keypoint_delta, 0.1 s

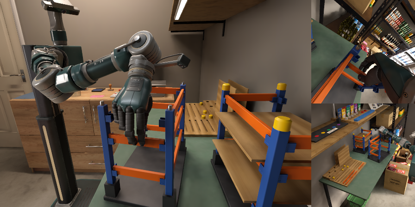R -40 197 354, -3 100 -2, -21 -3 -98, 13, tips 15 33 125, 24 61 125, 6 61 126, -10 41 64, -21 39 58. Base. Camera 400, -1 31 95, 100 2 0

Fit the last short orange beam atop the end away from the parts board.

R500499500501499504499499496t499500500i500500500m500500500r500500502l500500501 B500500500
